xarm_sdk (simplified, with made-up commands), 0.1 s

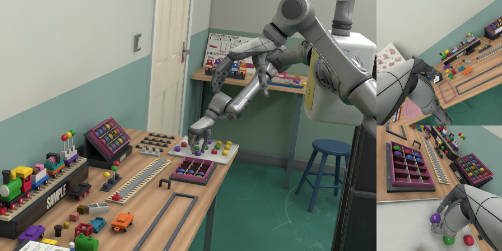R 521 -347 27, -1 0 -100, 78 63 -1, 17, tips 15 27 134, 17 74 136, 7 47 80, -11 43 71. L 349 540 506, 0 0 -100, -100 0 0, 104, tips 9 10 133, 25 -112 135, 6 -113 135, -11 -113 131. Base. Camera 324 1904 802, 11 -95 -28, -99 -13 8
right.set_servo_cartesian([520.6, -347.2, 27.0, -179.6, -0.1, 128.8])
right.set_gripper_position(139)
right.move_thumb(14.7, 27.4, 134.5)
right.move_index(16.6, 74.3, 135.8)
right.move_middle(6.8, 46.9, 80.0)
right.move_ring(-10.6, 43.3, 71.3)
left.set_servo_cartesian([349.3, 540.3, 505.9, 179.9, -0.1, -90.0])
left.set_gripper_position(850)
left.move_thumb(8.8, 9.9, 133.1)
left.move_index(24.9, -112.5, 134.8)
left.move_middle(6.5, -112.6, 135.3)
left.move_ring(-11.4, -113.3, 131.3)
base.move(0.0, 0.0, 0.0)

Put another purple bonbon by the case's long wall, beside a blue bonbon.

right.set_servo_cartesian([520.6, -347.3, 26.9, -179.6, -0.1, 128.8])
right.set_gripper_position(71)
right.move_thumb(15.6, 32.9, 134.5)
right.move_index(16.6, 68.7, 135.7)
right.move_middle(6.9, 46.7, 79.4)
right.move_ring(-10.6, 43.2, 70.7)
left.set_servo_cartesian([349.4, 540.3, 505.9, 179.9, -0.1, -90.0])
base.move(0.0, 0.1, 0.0)
